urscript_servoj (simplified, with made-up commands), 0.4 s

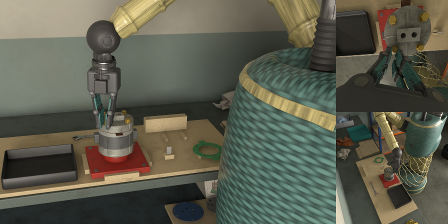R joints 138 13 48 113 131 55 116, 613 53 179, 1 1 -100, -75 -66 -1, 12. Torso joints 551. Base. Camera -247 658 642, 66 -65 -38, -69 -72 3
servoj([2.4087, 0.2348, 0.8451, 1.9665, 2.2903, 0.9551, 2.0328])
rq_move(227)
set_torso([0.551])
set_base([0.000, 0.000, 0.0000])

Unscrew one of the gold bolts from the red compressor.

servoj([2.3773, 0.2689, 0.8835, 1.9738, 2.2465, 0.9965, 1.8429])
rq_move(237)
set_base([0.000, 0.000, -0.0005])
